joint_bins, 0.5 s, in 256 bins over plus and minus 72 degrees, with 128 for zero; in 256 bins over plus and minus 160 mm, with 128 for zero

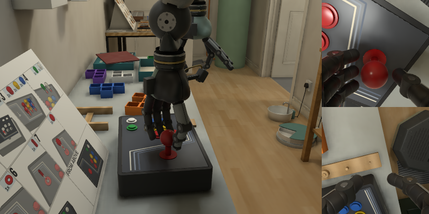R joints 124 17 -110 107 -71 28 -20, 474 -42 164, -1 1 -100, -95 -32 1, 29, tips 0 -24 145, 23 103 129, 0 23 146, -23 102 130. L joints -46 130 48 131 -69 16 131, 412 263 103, 0 1 -100, -84 54 0, 42, tips 0 31 145, 23 -28 147, 0 -29 147, -23 -28 147. Torso joints 655. Base. Camera 172 779 404, 41 -83 -38, -90 -44 -1

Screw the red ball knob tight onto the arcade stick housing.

128 128 128 128 128 128 128 59 128 128 128 128 128 128 128 128 128 128 128 128 130 129 125 128 130 129 168 34 128 124 127 128 131 128 128 132 127 128 131 128 128 128 128 128
